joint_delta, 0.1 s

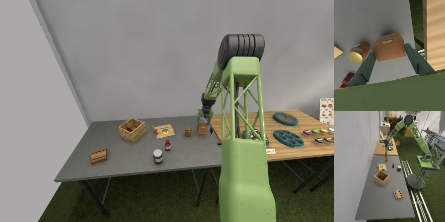R joints 5 40 104 0 36 -7, 847 -63 124, 0 0 -100, 5 -100 0, 77. Torso joints 683. Base. Camera 30 199 775, 84 5 -54, 5 -100 0

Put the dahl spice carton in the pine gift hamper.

R488474479500548483499
